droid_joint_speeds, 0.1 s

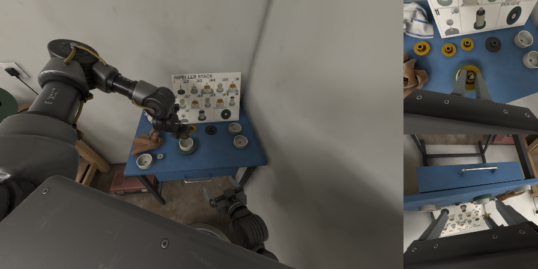R joints -24 -1 -32 130 -5 -49 -13, 346 19 870, 67 57 -47, -65 76 0, 110. L joints 100 37 -121 126 -60 -40 -10, 525 246 936, 54 -3 -84, -5 -100 0, 21. Torso joints 763. Base. Head 18 50. Camera 124 24 1455, 61 20 -77, 31 -95 0

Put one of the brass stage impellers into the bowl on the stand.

[0.00, 0.00, 0.00, 0.00, 0.00, 0.00, 0.00, 0.00, -0.08, 0.01, 0.00, -0.05, 0.05, -0.05, -0.07, 0.87, 0.000, 0.000, 0.000, 0.00, 0.00, 0.00]
